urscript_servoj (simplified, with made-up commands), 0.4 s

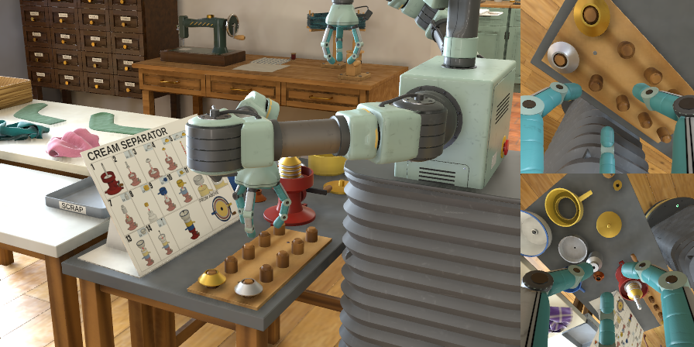R joints 131 60 -103 89 -129 147 34, 438 -410 382, 0 0 -100, -47 88 0, 39, tips 0 -28 146, 24 14 146, -24 14 146. L joints 92 51 -95 132 -125 105 29, 370 208 122, 0 0 -100, 94 -33 0, 67, tips 0 42 147, 36 -21 146, -36 -21 146. Torso joints 274. Base. Camera -263 1374 675, 45 -84 -32, -88 -47 0
right: servoj([2.2929, 1.0404, -1.8063, 1.5583, -2.2486, 2.5703, 0.5921])
right: rq_move(184)
right: set_thumb([0.000, -0.028, 0.146])
right: set_index([0.024, 0.014, 0.146])
right: set_middle([-0.024, 0.014, 0.146])
left: servoj([1.6020, 0.8824, -1.6502, 2.3090, -2.1744, 1.8283, 0.5112])
left: rq_move(134)
left: set_thumb([0.000, 0.042, 0.147])
left: set_index([0.036, -0.021, 0.146])
left: set_middle([-0.036, -0.021, 0.146])
set_torso([0.274])
set_base([0.000, 0.000, 0.0000])

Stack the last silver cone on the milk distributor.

right: servoj([2.2919, 1.0393, -1.8066, 1.5567, -2.2489, 2.5696, 0.5917])
right: rq_move(183)
right: set_index([0.025, 0.014, 0.146])
left: servoj([1.4820, 1.1231, -1.7744, 2.3292, -2.3085, 1.6703, 0.2593])
left: rq_move(133)
left: set_index([0.036, -0.021, 0.147])
set_base([0.000, 0.000, -0.0004])
